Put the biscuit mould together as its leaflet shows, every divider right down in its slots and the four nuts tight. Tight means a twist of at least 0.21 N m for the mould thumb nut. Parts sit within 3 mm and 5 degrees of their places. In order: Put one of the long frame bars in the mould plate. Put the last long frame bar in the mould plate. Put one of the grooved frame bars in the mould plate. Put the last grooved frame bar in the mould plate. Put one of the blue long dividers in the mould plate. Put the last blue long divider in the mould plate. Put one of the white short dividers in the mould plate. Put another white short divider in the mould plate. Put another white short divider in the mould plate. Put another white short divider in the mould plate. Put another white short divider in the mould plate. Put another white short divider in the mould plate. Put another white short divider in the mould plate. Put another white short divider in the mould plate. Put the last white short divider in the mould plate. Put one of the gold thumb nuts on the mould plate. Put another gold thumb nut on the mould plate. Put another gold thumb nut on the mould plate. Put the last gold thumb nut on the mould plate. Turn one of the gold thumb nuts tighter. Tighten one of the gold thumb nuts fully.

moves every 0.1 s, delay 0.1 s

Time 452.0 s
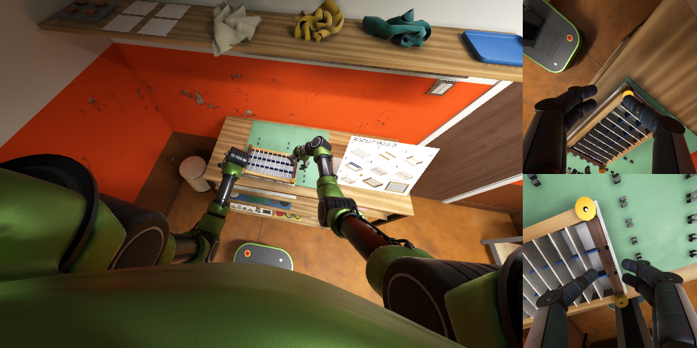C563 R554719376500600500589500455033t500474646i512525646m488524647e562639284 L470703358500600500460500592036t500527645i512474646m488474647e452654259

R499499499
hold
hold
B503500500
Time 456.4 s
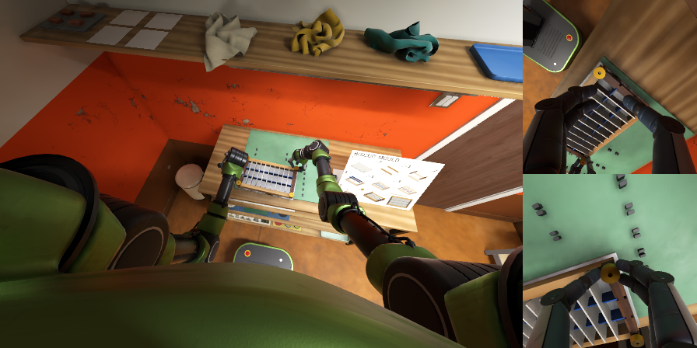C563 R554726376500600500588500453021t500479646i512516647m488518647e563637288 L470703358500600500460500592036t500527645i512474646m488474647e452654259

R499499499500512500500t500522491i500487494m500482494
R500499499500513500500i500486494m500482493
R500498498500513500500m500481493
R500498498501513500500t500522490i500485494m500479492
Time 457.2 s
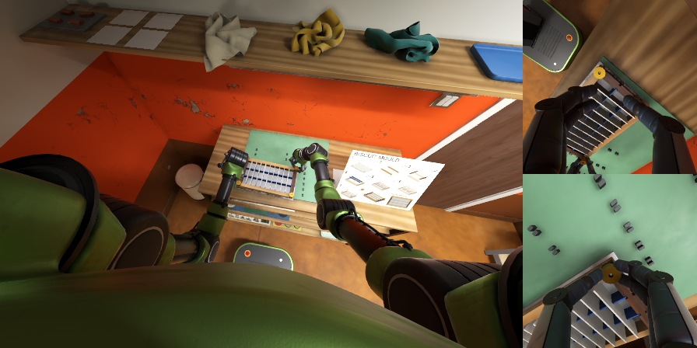C563 R554726376500600500573500432016t500483645i512514646m488517647e561641283 L470703358500600500460500592036t500527645i512474646m488474647e452654258

R500498498500509500500
R499498498500507500500
R499498498500506500500
R499498498500505500500
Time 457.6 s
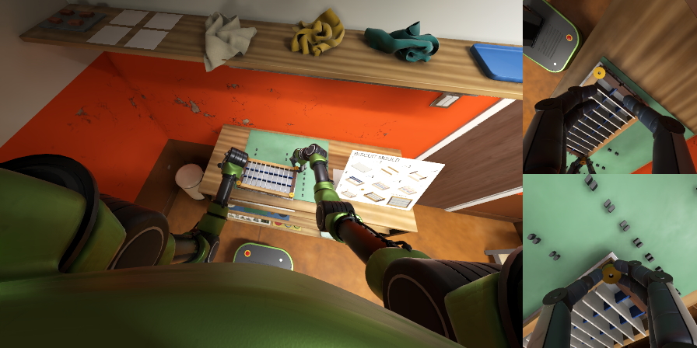C563 R554726376500600500567500426015t500483645i512514646m488517647e561641281 L470703358500600500460500592036t500527645i512474646m488474647e452654258

R499498498500505500500
R499498498500505500500
R499498498500505500500
R500499498500499500500
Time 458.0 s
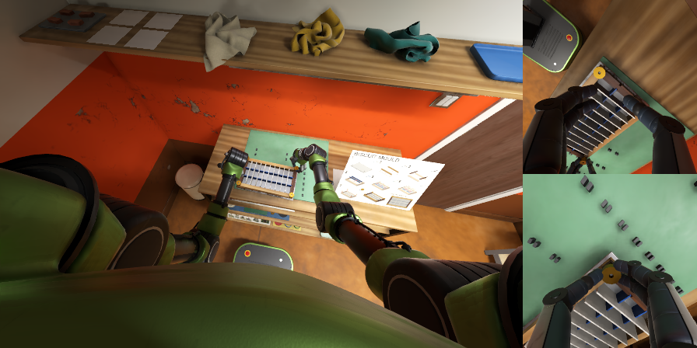C563 R554726376500600500564500423015t500483645i512513646m488517647e561642280 L470703358500600500460500592036t500527645i512474646m488474647e451654258

hold
hold
hold
hold
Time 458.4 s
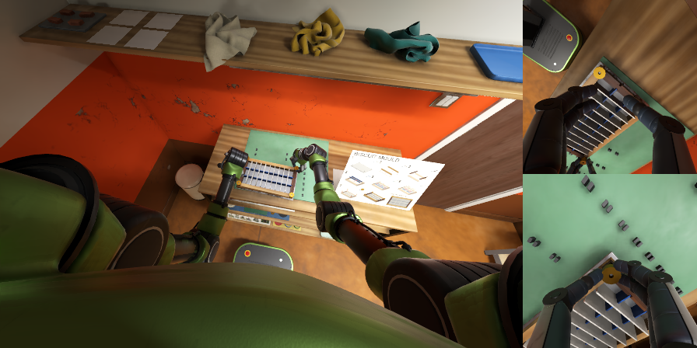C563 R554726376500600500565500424015t500483645i512513646m488517647e561642281 L470703358500600500460500592036t500527645i512474646m488474647e452654258

Rt500517493i500489495m500484494
Rt500504499i500497499m500496499
Rt500499500i500501500m500501500
Rt500498500i500502500m500502500
Rt500497500i500503500m500503500
R499499499t500496500i500507500m500506500
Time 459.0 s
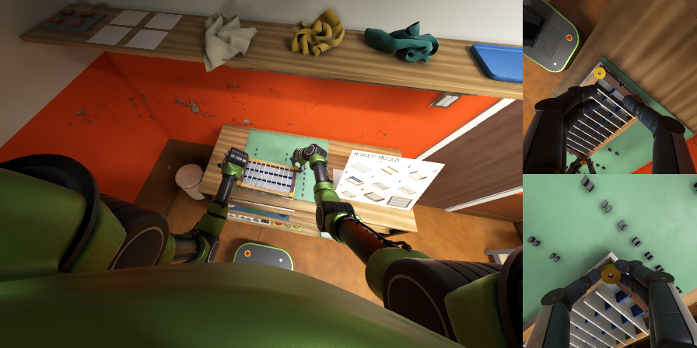C563 R554726376500600500565500424021t500480645i512516646m488519647e561642281 L470703358500600500460500592036t500527645i512474646m488474647e452654259

Rt500491500i500511500m500508499
Rt500494500i500511500m500506499
Ri500506500
Ri500501500m500501500
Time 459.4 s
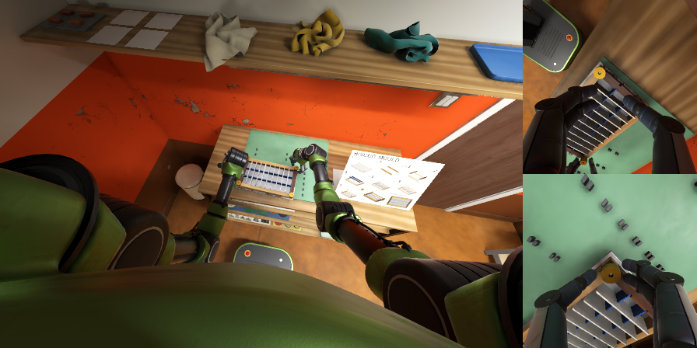C563 R554726376500600500565500424037t500472645i512526646m488526646e561642281 L470703358500600500460500592036t500527645i512474646m488474647e452654259

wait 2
R500497499
R500492499
R500486499
R500483499
R500480496
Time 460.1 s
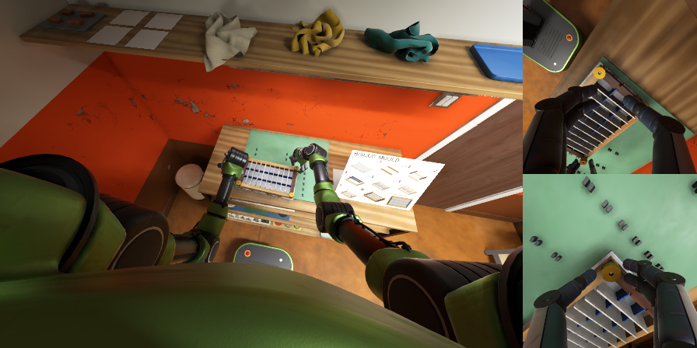C563 R554725376500600500565500424037t500472645i512526646m488527646e561642280 L470703358500600500460500592036t500527645i512474646m488474647e452654259

R498475487
R496469476
R493463465
R492460461
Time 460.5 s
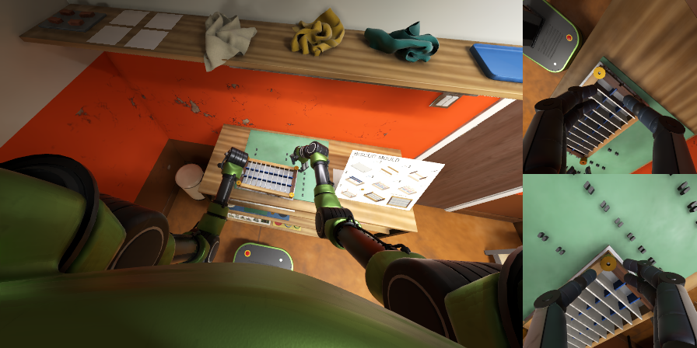C563 R553718374500600500565500424037t500472645i512526646m488527646e560645275 L470703358500600500460500592036t500527645i512474646m488474647e452654259

R493464465
R495472473500500500500
R497484484
R499492492
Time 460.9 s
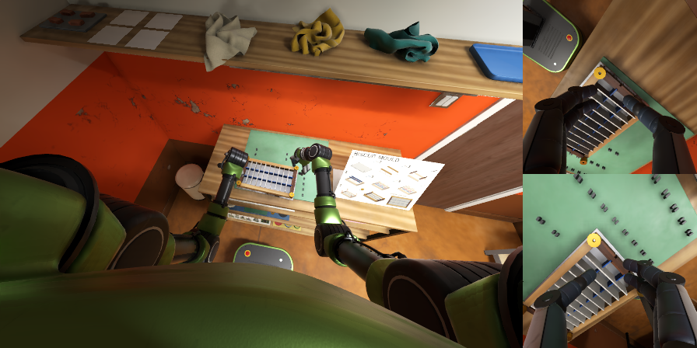C563 R551707364500600501565500424037t500472645i512526646m488527646e559650264 L470703358500600500460500592036t500527645i512474646m488474647e452654259

hold
R500498498
hold
hold
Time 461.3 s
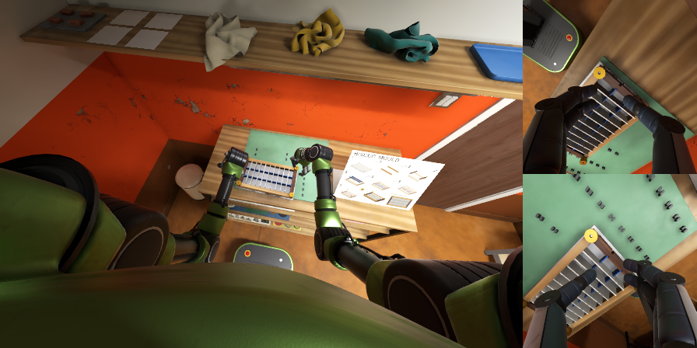C563 R551705362500600500565500424037t500472645i512526646m488527646e559650261 L470703358500600500460500592036t500527645i512474646m488474647e452654259

hold
hold
hold
hold
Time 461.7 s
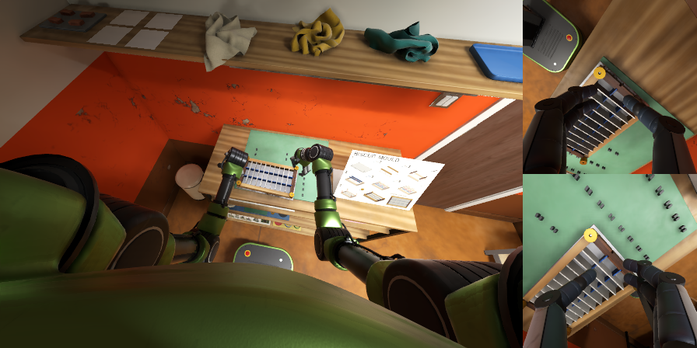C563 R551705361500600500565500424037t500472645i512526646m488527646e559650261 L470703358500600500460500592036t500527645i512474646m488474647e452654259

hold
hold
hold
hold
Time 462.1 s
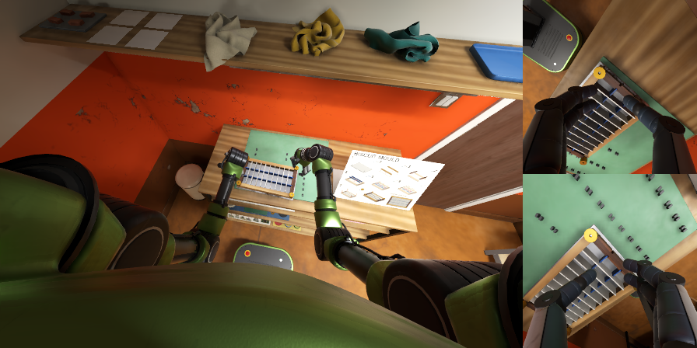C563 R551705361500600500565500424037t500472645i512526646m488527646e559650261 L470703358500600500460500592036t500527645i512474646m488474647e452654259

hold
hold
hold
hold
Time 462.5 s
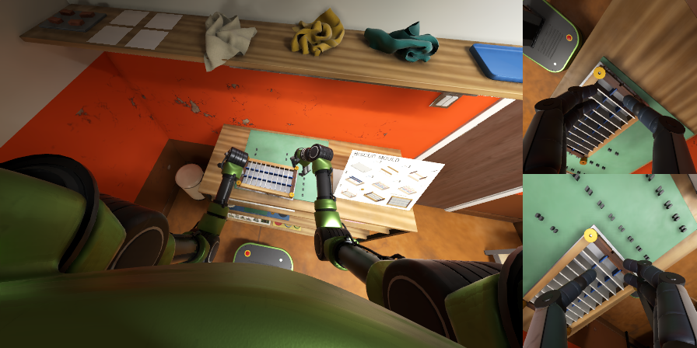C563 R551705361500600500565500424037t500472645i512526646m488527646e559650261 L470703358500600500460500592036t500527645i512474646m488474647e452654259

done
